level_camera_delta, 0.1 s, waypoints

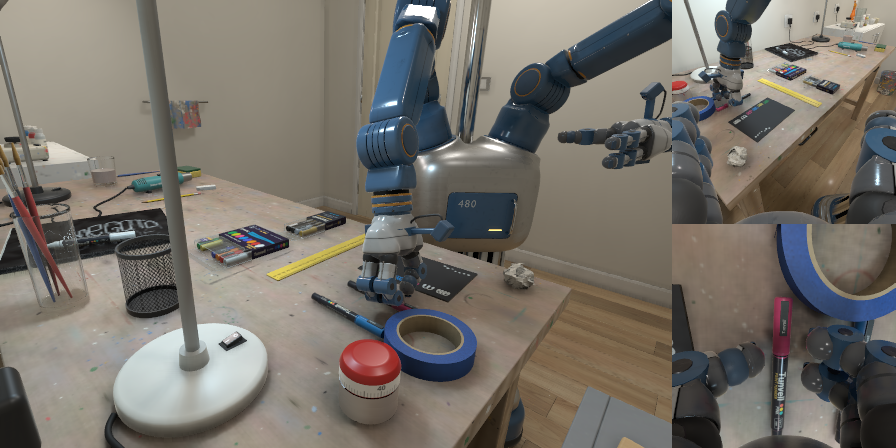R 97 274 485, 9 96 -27, -69 -14 -71, 26, tips 0 -25 107, 15 24 109, -15 24 109. L 452 72 659, -99 14 5, 4 -7 100, 115, tips 0 72 116, 15 -71 117, -15 -71 117. Camera 304, 1 33 94, 100 -2 0

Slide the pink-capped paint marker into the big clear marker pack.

R502513498500500500499t500500500i500500500m500500500 L500500500
